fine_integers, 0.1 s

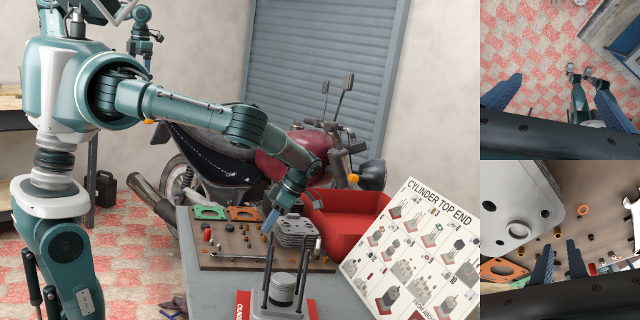R 464 -333 61, -28 27 -92, -70 -71 0, 21. L 356 348 372, 0 0 -100, 0 -100 0, 110. Base. Camera -396 -1345 592, 57 78 -26, 82 -56 12
46363,-33286,6096,-27181,11161,5527,2098,35618,34809,37161,31416,25,5,11000,0,0,0

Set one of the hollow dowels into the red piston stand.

46362,-33286,5396,-27180,11167,5517,2098,35618,34807,37163,31415,26,4,11000,-6,-7,0
